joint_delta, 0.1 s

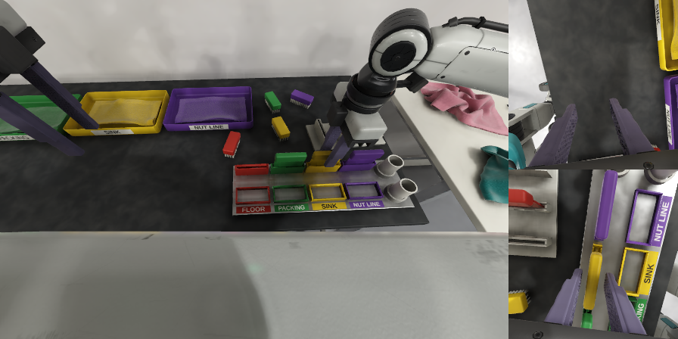R joints 90 49 -88 117 91 -92 -25, 398 -191 85, 0 0 -100, -100 -5 1, 34. L joints 106 70 -78 121 109 -110 -35, 347 311 222, 0 0 -100, 100 1 0, 50. Torso joints 362. Base. Head 0 60. Camera 137 0 464, 50 0 -87, 0 -100 0

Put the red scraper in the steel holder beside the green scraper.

R507500506500509492501500 B500500500
